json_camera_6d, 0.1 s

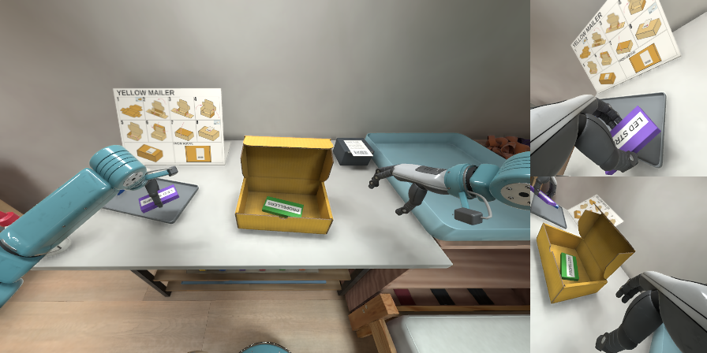R 319 53 463, -8 62 78, -42 -73 53, 71, tips 15 4 124, 21 90 125, 4 90 125. L -339 63 554, 0 74 67, 58 55 -60, 51, tips 15 -13 124, 21 -79 125, 4 -79 125. Base. Head 0 42. Camera 1428, 0 -74 -67
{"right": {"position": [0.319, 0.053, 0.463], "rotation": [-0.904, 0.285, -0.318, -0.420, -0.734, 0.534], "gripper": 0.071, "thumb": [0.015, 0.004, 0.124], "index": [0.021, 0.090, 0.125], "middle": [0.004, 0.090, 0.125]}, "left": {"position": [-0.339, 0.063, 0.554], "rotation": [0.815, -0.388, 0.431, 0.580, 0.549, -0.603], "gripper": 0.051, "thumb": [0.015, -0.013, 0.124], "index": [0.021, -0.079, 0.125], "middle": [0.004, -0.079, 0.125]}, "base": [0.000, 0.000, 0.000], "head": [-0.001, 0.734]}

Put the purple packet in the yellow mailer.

{"right": {"position": [0.319, 0.053, 0.463], "rotation": [-0.904, 0.285, -0.318, -0.420, -0.734, 0.534], "gripper": 0.072, "thumb": [0.015, 0.004, 0.124], "index": [0.021, 0.090, 0.125], "middle": [0.004, 0.090, 0.125]}, "left": {"position": [-0.293, 0.081, 0.524], "rotation": [0.910, -0.279, 0.305, 0.414, 0.604, -0.682], "gripper": 0.037, "thumb": [0.016, -0.023, 0.123], "index": [0.021, -0.072, 0.124], "middle": [0.004, -0.076, 0.124]}, "base": [0.000, 0.000, 0.000], "head": [0.001, 0.735]}
